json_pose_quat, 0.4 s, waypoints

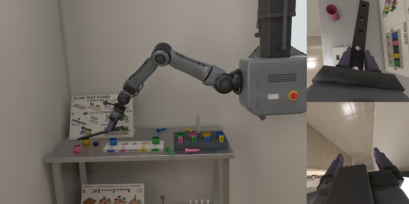R 214 -22 146, -11 -57 -81, 98 -18 0, 94. L 236 863 116, 15 45 -88, 95 -31 0, 41. Camera -1440 618 606, 98 -1 -20, -2 -100 -5
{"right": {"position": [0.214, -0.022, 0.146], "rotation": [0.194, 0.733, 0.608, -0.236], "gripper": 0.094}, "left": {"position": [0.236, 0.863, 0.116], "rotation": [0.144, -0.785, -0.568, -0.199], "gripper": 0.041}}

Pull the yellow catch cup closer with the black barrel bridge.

{"right": {"rotation": [0.194, 0.732, 0.609, -0.236]}, "left": {"position": [0.234, 0.858, 0.115], "rotation": [0.141, -0.786, -0.570, -0.194], "gripper": 0.031}}
